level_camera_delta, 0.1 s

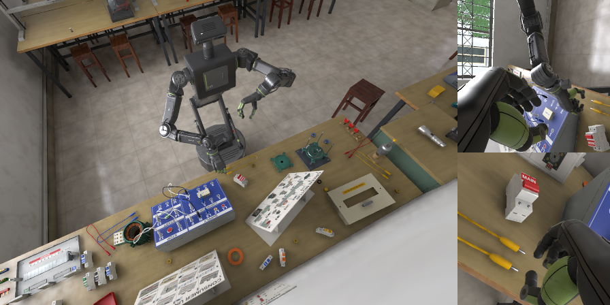R -94 1198 588, 1 100 0, 47 -1 -88, 9, tips 18 30 106, 18 65 107, 6 43 74, -10 40 67, -22 39 60. L 62 873 746, -12 81 -57, 98 1 -18, 25, tips 15 -26 124, 21 -67 125, 4 -67 125, -12 -67 122, -27 -69 109. Base. Camera 2018, -4 86 51, 100 4 0

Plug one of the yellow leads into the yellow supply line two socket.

R519522511500499500501t500500500i500500500m500500499r500501499l501500500 L500500500500500500501t500500500i500500500m500499500r500500500 B500500500
